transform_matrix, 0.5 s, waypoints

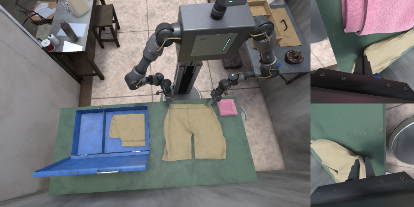R 265 -214 33, 53 15 -84, -85 0 -53, 16. L 279 133 30, 47 -44 -77, 85 0 52, 2. Base. Camera 710 -332 1333, -34 -1 -94, 6 100 -3
right matrix: 0.080 -0.846 0.527 0.265 -0.989 -0.002 0.147 -0.214 -0.123 -0.533 -0.837 0.033; gripper: 0.016
left matrix: 0.233 0.851 0.470 0.279 0.899 -0.004 -0.438 0.133 -0.371 0.525 -0.766 0.030; gripper: 0.002
base: 0.000 0.000 0.000

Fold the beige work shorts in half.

right matrix: 0.044 -0.923 0.382 0.263 -0.988 0.017 0.154 -0.221 -0.148 -0.384 -0.911 0.094
left matrix: 0.233 0.852 0.469 0.279 0.899 -0.004 -0.437 0.133 -0.371 0.524 -0.767 0.030; gripper: 0.000
